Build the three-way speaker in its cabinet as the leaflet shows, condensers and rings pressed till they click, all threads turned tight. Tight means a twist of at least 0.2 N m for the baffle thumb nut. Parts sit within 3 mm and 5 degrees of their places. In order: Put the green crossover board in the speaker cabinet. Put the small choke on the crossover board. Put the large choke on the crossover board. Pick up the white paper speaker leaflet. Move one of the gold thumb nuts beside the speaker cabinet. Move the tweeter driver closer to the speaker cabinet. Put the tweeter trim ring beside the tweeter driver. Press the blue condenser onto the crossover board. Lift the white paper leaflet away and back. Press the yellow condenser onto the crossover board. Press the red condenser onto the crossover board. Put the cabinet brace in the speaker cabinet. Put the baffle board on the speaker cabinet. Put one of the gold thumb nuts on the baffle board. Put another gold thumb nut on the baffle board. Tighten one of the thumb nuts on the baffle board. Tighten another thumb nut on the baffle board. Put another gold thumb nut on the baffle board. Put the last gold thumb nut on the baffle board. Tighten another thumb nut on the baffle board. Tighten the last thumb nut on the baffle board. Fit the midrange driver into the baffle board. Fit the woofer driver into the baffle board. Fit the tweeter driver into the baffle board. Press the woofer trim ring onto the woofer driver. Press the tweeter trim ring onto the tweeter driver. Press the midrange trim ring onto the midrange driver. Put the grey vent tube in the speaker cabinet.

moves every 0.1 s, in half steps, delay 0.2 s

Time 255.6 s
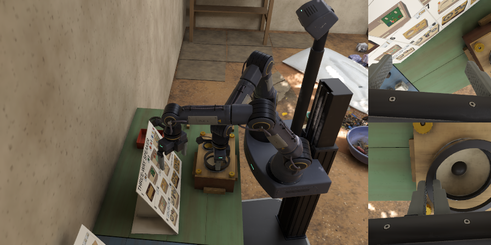C539 R541777508500600500503500600009e583673556 L493746487500600500572500569108e570678475

R494512500501500488500
R498512501500500492500
R501508502499500496500
R504506501
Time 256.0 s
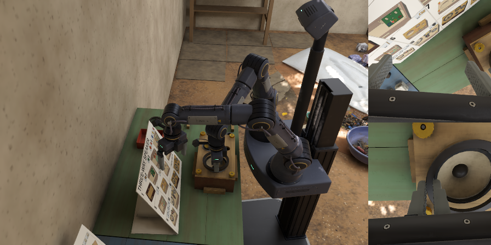C539 R540780508508600501503499600009e578676555 L493746487500600500572500569108e570678475

R508504502
R512502501
R510502501501500504500
R506504502500500506500
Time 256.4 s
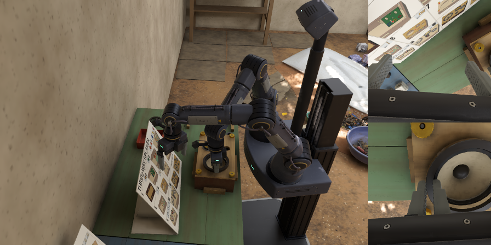C539 R541781508508600501503499600009e578676555 L493746487500600500572500569108e570678475

R504504501500502508500
R502502501499502510500
hold
R498500501
